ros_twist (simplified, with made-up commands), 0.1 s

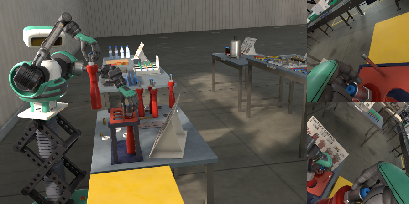R 396 -206 588, 0 -1 -100, 97 24 0, 20, tips 15 29 124, 22 63 126, 4 64 125, -12 57 122, -28 59 109. L 527 -75 278, 1 -1 -100, -82 58 -1, 39, tips 15 -20 124, 21 -73 125, 4 -74 125, -12 -73 122, -28 -76 109. Base. Camera 977 -1678 799, -18 94 -28, 98 17 -5

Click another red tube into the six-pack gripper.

right_twist: {linear: {x: 0.015, y: 0.026, z: -0.006}, angular: {x: 0.05, y: -0.07, z: 0.09}}
right_gripper: {position: 0.005}
right_thumb: {thumb_x: 0.000, thumb_y: 0.000, thumb_z: 0.000}
right_index: {index_x: 0.000, index_y: 0.000, index_z: 0.000}
right_middle: {middle_x: 0.000, middle_y: 0.000, middle_z: 0.000}
right_ring: {ring_x: 0.000, ring_y: 0.000, ring_z: 0.000}
right_little: {little_x: 0.000, little_y: 0.000, little_z: 0.000}
left_twist: {linear: {x: -0.012, y: 0.016, z: 0.175}, angular: {x: 0.00, y: 0.00, z: 0.00}}
left_gripper: {position: 0.039}
left_thumb: {thumb_x: 0.000, thumb_y: 0.000, thumb_z: 0.000}
left_index: {index_x: 0.000, index_y: 0.000, index_z: 0.000}
left_middle: {middle_x: 0.000, middle_y: 0.000, middle_z: 0.000}
left_ring: {ring_x: 0.000, ring_y: 0.000, ring_z: 0.000}
left_little: {little_x: 0.000, little_y: 0.000, little_z: 0.000}
cmd_vel: {linear: {x: 0.000, y: 0.000}, angular: {z: 0.00}}
